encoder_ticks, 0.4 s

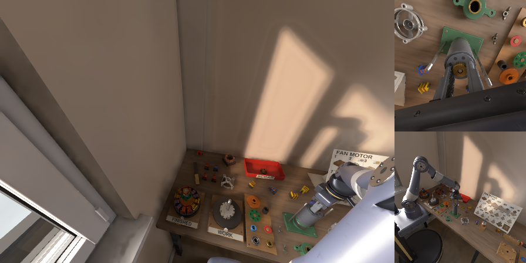R joints 32 31 92 0 57 -69, 425 -225 177, 0 0 -100, -61 79 0, 23. Torso joints 523. Base. Camera 24 179 764, 77 24 -59, 30 -95 0
2409,2397,3092,2049,2701,1260,23,523,0,0,2048

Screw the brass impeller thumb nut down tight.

2409,2397,3094,2049,2696,1867,0,523,0,0,2048
